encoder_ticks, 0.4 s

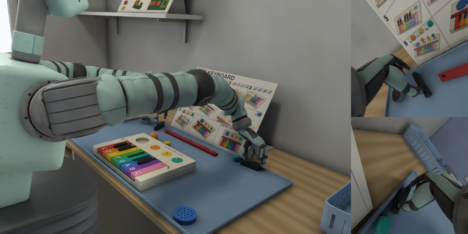R joints 106 27 -123 40 128 -96 148, 685 -249 34, -1 0 -100, 9 -100 0, 28, tips 13 11 104, 14 67 105, 6 37 60. L joints 78 54 -63 87 72 -90 101, 659 231 51, -1 0 -100, -93 -36 0, 39, tips 12 -4 105, 12 -75 106, 5 -37 62. Torso joints 164. Base. Camera -96 -758 474, 61 72 -32, 77 -64 4
3259,2356,644,2507,3506,952,3727,28,13,11,104,14,67,105,6,37,60,2933,2663,1332,3038,2865,1024,3199,39,12,-4,105,12,-75,106,5,-37,62,164,0,0,2048

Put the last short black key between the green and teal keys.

3348,2453,661,2686,3469,977,3711,14,14,28,102,15,50,102,6,37,56,2933,2664,1332,3040,2865,1023,3200,39,13,-4,105,12,-75,106,5,-37,62,164,0,0,2048
